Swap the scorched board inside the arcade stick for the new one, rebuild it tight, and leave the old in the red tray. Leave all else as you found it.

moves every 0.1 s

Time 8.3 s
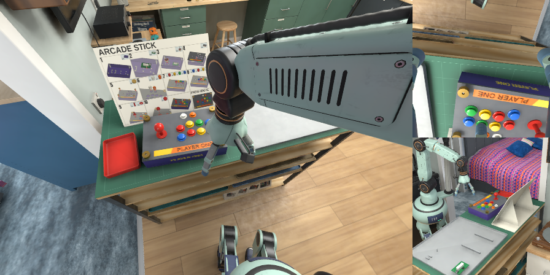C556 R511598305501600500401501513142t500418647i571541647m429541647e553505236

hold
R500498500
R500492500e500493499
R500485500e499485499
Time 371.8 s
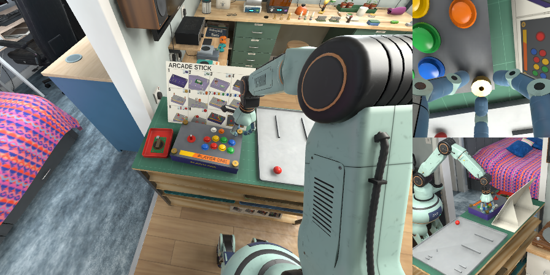C556 R537648359500600500569500572035t500475646i522513646m478513647e546531292

R500500500500441500500
R500500500500440500500
R500500500500440500500
R500500500500440500500
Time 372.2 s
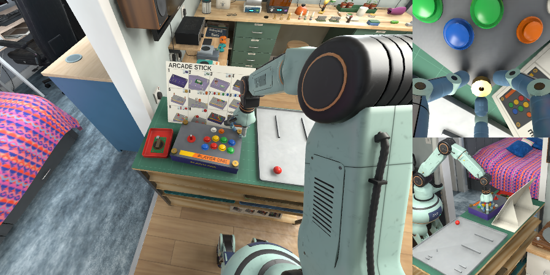C556 R537648359500600500486500599035t500475646i522513646m478513647e546531292

R500500500500440500500
R500500500500441500500
R500500500500441500500
R500500500500441500500
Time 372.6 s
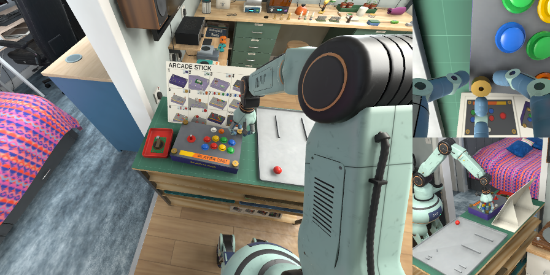C556 R537648359500600500414500552035t500475646i522513646m478513647e546531292

R500500500500440500500
R500500500500440500500
R500500500500440500500
R500500500500440500500
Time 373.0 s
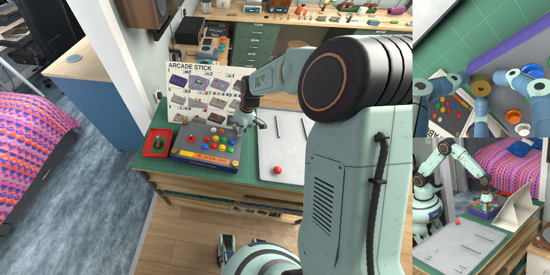C556 R537648359500600500406500465035t500475646i522513646m478513647e546532292

R500500500501441500500
R500500500501440500500t500505500i496498500m504497500
R500500500500440500500
R500500500500444499500i496498500m504497500
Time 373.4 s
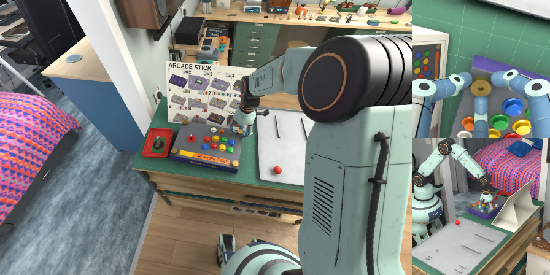C556 R537648359500600500469500405027t500479646i519511646m481511647e546532292

R500500500501466500500t500505500i496498500m505498500
R500500500500488500500i496498500m504498500
Rt500503499i496498498m504498498
Rt500506497i492495496m509495495
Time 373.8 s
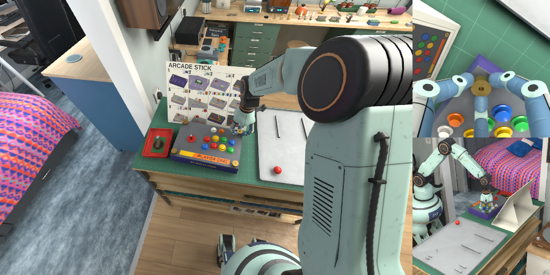C556 R537648359500600500488500401022t500481647i516510646m484509647e546532292

R500500499500504500500t500510495i487492493m514492492
R500500499500525500500m513493493
R500500500500548500500i488494494
R500500500500558500500t500510495m512492493
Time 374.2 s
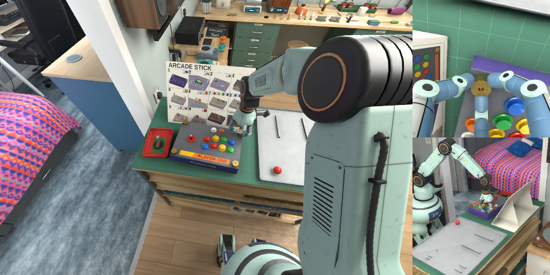C556 R537649359500600500444500417020t500482646i516508646m485509646e546532292

R500499500500559500500t500511495i486494493m514491492
R500499500500559500500
R500500500500560500500
R500499499500560500500
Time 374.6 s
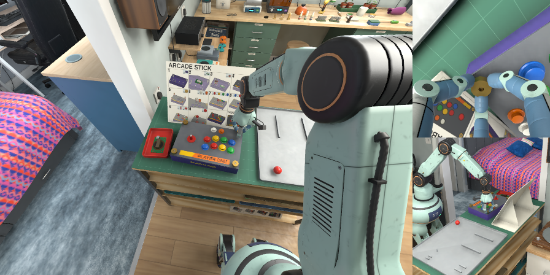C556 R537649359501600500400501492020t500482646i516508646m485509646e546532292

R500499499500559500500
R501500500500560500500
R501500500500560500500
R500499500500560500500
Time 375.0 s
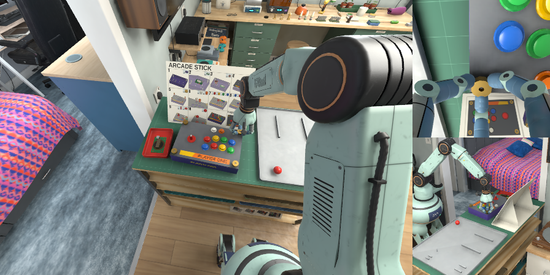C556 R538649359501600500431500573019t500482646i516508646m485509646e546532292

R500499500500560501500
R500500500500560501500i485494492m513490492
R501499499500560500500
R501499499500559500500
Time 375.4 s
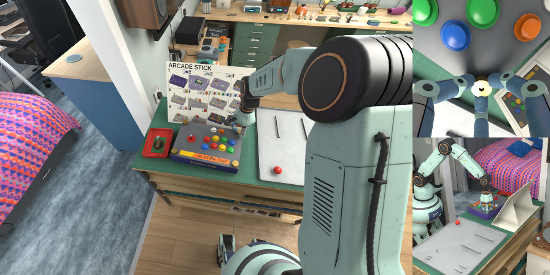C556 R538649359500600500514500599019t500482646i516509646m485509646e546531292

R500500500500560500500
R501499500500560500500
R501499499500559500500
R501500499500560500500
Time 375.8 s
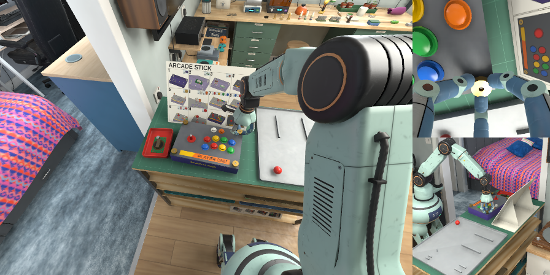C556 R538649359500600500586500551019t500482646i516509646m485509646e546532292

R501499499500559500500
R501499499500560500500
R500500499500560500500t500508496i489496495m510492494
R500500499500560500500t500503499i496499499m504497499
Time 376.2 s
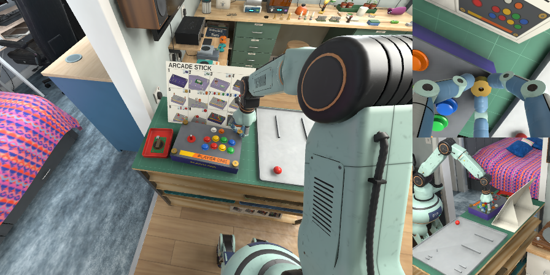C556 R537649359500600500594500465020t500482646i516509646m485508646e546532292

R500499499500551500500t500499500i501501500m499501500
R500499499500510500500t500497500i503502500m497502500
R500500500500466500500t500496500i504503500m496502500
R500500500500445500500
